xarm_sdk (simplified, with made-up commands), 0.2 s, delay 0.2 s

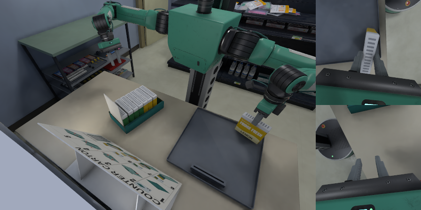R 454 -281 160, 4 34 -94, 100 -7 1, 34. L 300 467 116, 0 0 -100, -99 12 0, 28. Base. Camera 874 440 617, -51 -48 -71, -68 73 -1
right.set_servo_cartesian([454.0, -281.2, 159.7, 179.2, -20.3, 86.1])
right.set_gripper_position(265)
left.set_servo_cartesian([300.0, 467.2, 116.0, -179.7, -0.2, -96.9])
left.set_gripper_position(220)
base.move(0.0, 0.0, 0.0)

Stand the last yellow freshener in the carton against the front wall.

right.set_servo_cartesian([453.8, -281.5, 159.8, 179.1, -20.3, 86.1])
left.set_servo_cartesian([300.0, 467.1, 194.0, -179.6, -0.2, -96.9])
left.set_gripper_position(144)
